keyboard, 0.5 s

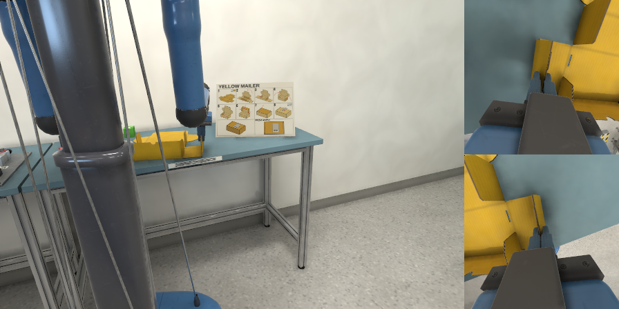R -156 383 1281, -8 98 20, 100 7 4, 6. L -547 383 1264, 6 98 21, 100 -7 4, 10. Base. Camera 1302, -1 34 94, 100 4 0

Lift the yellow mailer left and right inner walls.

R> d14 r20 s1 q1 l2 x6 L> a16 r20 s1 e1 j2 x10
